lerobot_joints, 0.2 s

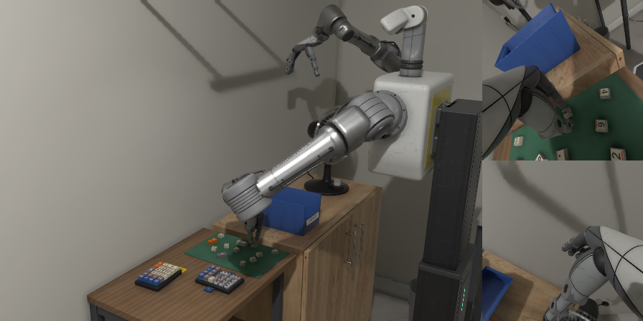R joints 76 77 -35 135 83 -101 76, 536 -257 1382, 0 0 -100, 100 -6 0, 104, tips 9 -10 133, 25 112 135, 7 113 135, -11 113 131. L joints 38 50 -68 109 71 -44 -29, 502 129 842, 0 1 -100, -6 100 1, 12, tips 15 -31 134, 16 -70 135, 7 -47 80, -11 -43 71. Torso joints 860. Base. Camera -365 1536 1647, 52 -80 -30, -83 -55 1
{"right_j1.pos": 75.9, "right_j2.pos": 76.7, "right_j3.pos": -34.7, "right_j4.pos": 134.6, "right_j5.pos": 83.2, "right_j6.pos": -101.4, "right_j7.pos": 75.6, "right_grip.pos": 100, "right_thumb_x.pos": 8.8, "right_thumb_y.pos": -10.0, "right_thumb_z.pos": 133.1, "right_index_x.pos": 24.9, "right_index_y.pos": 112.3, "right_index_z.pos": 134.9, "right_middle_x.pos": 6.5, "right_middle_y.pos": 112.7, "right_middle_z.pos": 135.3, "right_ring_x.pos": -11.4, "right_ring_y.pos": 113.2, "right_ring_z.pos": 131.3, "left_j1.pos": 37.9, "left_j2.pos": 49.8, "left_j3.pos": -68.3, "left_j4.pos": 109.0, "left_j5.pos": 71.1, "left_j6.pos": -44.1, "left_j7.pos": -29.4, "left_grip.pos": 11, "left_thumb_x.pos": 15.3, "left_thumb_y.pos": -30.9, "left_thumb_z.pos": 134.5, "left_index_x.pos": 16.5, "left_index_y.pos": -70.3, "left_index_z.pos": 135.4, "left_middle_x.pos": 6.8, "left_middle_y.pos": -47.1, "left_middle_z.pos": 79.9, "left_ring_x.pos": -10.7, "left_ring_y.pos": -43.4, "left_ring_z.pos": 71.1, "t1.pos": 859.6, "forward.pos": 0.0, "left.pos": 0.0, "turn_left.pos": 0.0}

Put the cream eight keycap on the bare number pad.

{"right_j1.pos": 75.9, "right_j2.pos": 76.7, "right_j3.pos": -34.6, "right_j4.pos": 134.7, "right_j5.pos": 83.2, "right_j6.pos": -101.3, "right_j7.pos": 75.6, "right_grip.pos": 100, "right_thumb_x.pos": 8.8, "right_thumb_y.pos": -9.9, "right_thumb_z.pos": 133.1, "right_index_x.pos": 24.9, "right_index_y.pos": 112.2, "right_index_z.pos": 134.9, "right_middle_x.pos": 6.5, "right_middle_y.pos": 112.7, "right_middle_z.pos": 135.4, "right_ring_x.pos": -11.4, "right_ring_y.pos": 113.0, "right_ring_z.pos": 131.4, "left_j1.pos": 37.3, "left_j2.pos": 48.7, "left_j3.pos": -68.5, "left_j4.pos": 108.2, "left_j5.pos": 69.4, "left_j6.pos": -43.4, "left_j7.pos": -28.7, "left_grip.pos": 11, "left_thumb_x.pos": 15.0, "left_thumb_y.pos": -31.6, "left_thumb_z.pos": 134.4, "left_index_x.pos": 16.2, "left_index_y.pos": -70.3, "left_index_z.pos": 135.4, "left_middle_x.pos": 6.7, "left_middle_y.pos": -47.2, "left_middle_z.pos": 80.2, "left_ring_x.pos": -10.7, "left_ring_y.pos": -43.5, "left_ring_z.pos": 70.7, "t1.pos": 859.6, "forward.pos": -0.1, "left.pos": 0.0, "turn_left.pos": 0.0}
